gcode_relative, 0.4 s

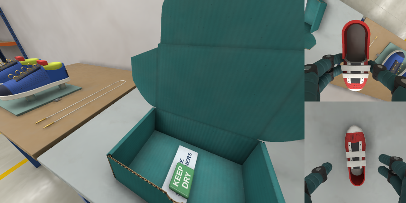R 480 -456 858, 0 0 -100, -90 44 0, 82, tips 0 -50 146, 12 49 147, -12 48 147. L 430 255 1189, 20 1 -98, 0 100 1, 37, tips 0 28 146, 12 -25 147, -12 -27 147. Base. Head 0 32. Camera 198 0 1061, 85 0 -52, 0 -100 0

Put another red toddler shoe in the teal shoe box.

T1 G91 G1 X0.1 Y-0.1 Z-29.0 A0.0 B0.0 C0.0 S58.4
T1 M100 (thumb) 0.0 11.3 0.0
T1 M100 (index) 0.0 -12.6 0.1
T1 M100 (middle) 0.0 -12.8 0.0
T2 G91 G1 X0.0 Y0.0 Z0.0 A0.0 B0.0 C0.0 S22.1
